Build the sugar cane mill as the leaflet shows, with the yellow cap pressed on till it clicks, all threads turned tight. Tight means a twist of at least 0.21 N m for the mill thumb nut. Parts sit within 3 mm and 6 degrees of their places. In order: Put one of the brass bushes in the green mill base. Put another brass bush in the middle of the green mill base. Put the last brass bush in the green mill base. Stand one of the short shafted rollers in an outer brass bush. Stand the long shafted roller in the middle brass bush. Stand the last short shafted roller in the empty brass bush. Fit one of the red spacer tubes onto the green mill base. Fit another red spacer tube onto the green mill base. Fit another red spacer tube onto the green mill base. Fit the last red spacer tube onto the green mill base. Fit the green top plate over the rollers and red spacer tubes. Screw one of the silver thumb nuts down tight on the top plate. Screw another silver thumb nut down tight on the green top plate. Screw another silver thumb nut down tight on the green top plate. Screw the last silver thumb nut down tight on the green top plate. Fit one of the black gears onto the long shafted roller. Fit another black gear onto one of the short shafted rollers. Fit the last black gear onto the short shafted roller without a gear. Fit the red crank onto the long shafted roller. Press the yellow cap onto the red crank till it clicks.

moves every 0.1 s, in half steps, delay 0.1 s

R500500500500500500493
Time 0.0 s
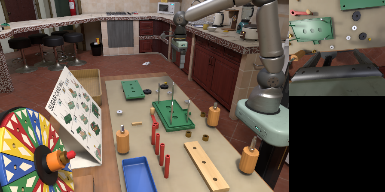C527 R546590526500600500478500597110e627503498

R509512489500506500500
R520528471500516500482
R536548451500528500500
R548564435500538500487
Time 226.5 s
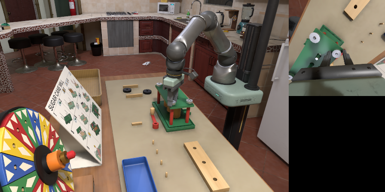C527 R533612456500600500465500406037e579535531

R500502500500406500500
R500502500500424500494
R500500500500456500500
R500498500500486500494
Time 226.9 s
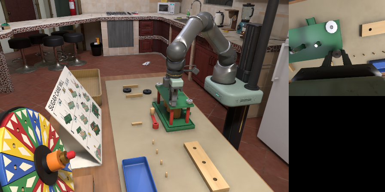C527 R533613456499600500520500402031e576536533

hold
R500500500500500500494
hold
R500500500500506500500
R500500500500528500500
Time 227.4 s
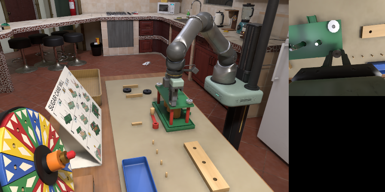C527 R533613456499600500519500402027e576536533

R502500500500556500500
R502500500500582500500
R502500500500600500500
R500500498500606500500
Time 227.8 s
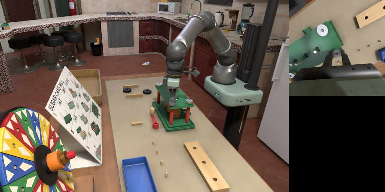C527 R533613456500600500462500407027e579535531

R500500498500608500500
R500500498500608500500
R500500498500608500500
R500500498500610500500e524494481
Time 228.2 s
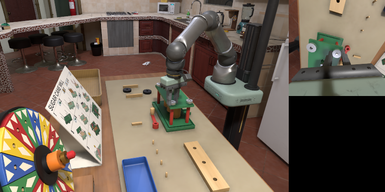C527 R533613456500600500406500465027e583534528

R500500498500610500500
R500500496500608502500
R500500496500608502500
R498500496500610502500
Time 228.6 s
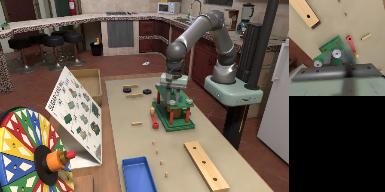C527 R533613456500600500411500545027e587533525

R498500496500610502500
R498500498500608502500
R498500498500608502500
R498500498500608502500
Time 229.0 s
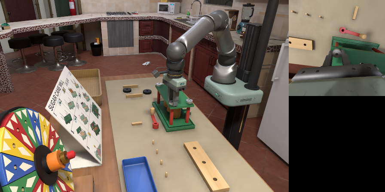C527 R533613456501600500473500596027e591533521

R498500498500608502500
R498500498500610502500
R498500498500610502500
R498500500500608502500
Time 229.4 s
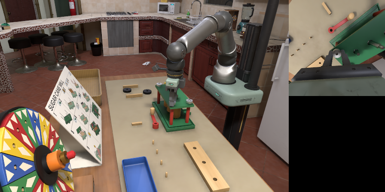C527 R533613456500600500553500585027e595534518

R498500500500608500500
R498500500502610500500
R498500500502610500500
R498500500500608500500e522512479
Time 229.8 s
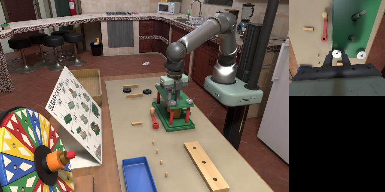C527 R533613456500600500598500517027e599535515

R498500500500606500500
R500500500502596500500
R500500500502578500500
R500500500500544500500
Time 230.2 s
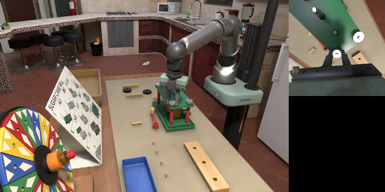C527 R533613456500600500586500449027e602538511

R500500500500514500500
hold
hold
R500500500500500500510
hold
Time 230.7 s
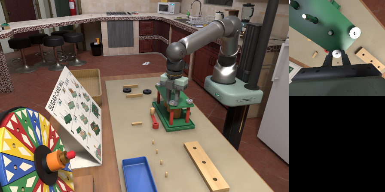C527 R533613456500600500583500443037e603538511

hold
hold
R500500500500484500500
R500500500500458500500
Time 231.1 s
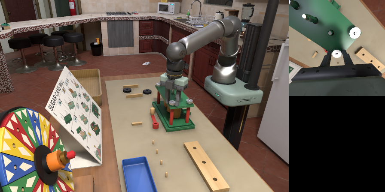C527 R533613456500600500585500447037e602538511

R500500502500432500500
R500498502500408500500
R500498500500394500500
R500500500500390500500
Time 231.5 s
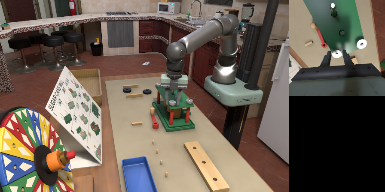C527 R533613456500600500600500510037e599536514

R500502500500392500500
R498500500500392500500
R500498500500390500500
R500500500500390500500
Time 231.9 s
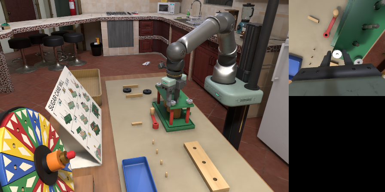C527 R533613456500600500559500580037e596534518

R500500500500392500500
R500500500500392500500
R500500500500390500500
R500500500500390500500
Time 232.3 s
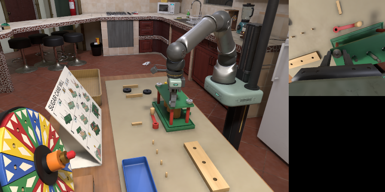C527 R533613456500600500480500598037e591533521

R500500500500392500500
R500500500502392500500
R500500500502392500500
R500502500500390498500e485502510
